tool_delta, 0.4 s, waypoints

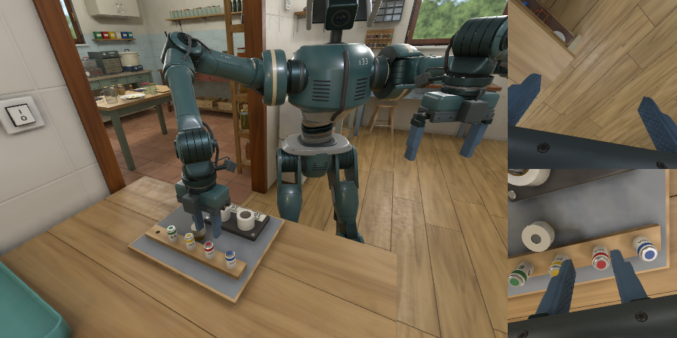R -121 381 412, -1 100 1, 88 1 -48, 40. L 380 219 446, 0 100 0, 100 0 5, 110. Base. Camera 478, -2 48 88, 100 4 0

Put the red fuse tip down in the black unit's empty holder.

R483508499500499500500 L500500500
